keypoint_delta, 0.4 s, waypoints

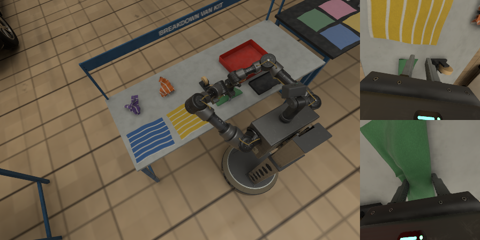R 280 1394 901, -1 100 0, 50 1 -87, 58. L 113 1261 805, -19 93 32, -46 -37 81, 28. Base. Camera 1407, -8 89 45, 100 9 0

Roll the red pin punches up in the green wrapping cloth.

R499501500504501495498500505 L500500500 B500500500
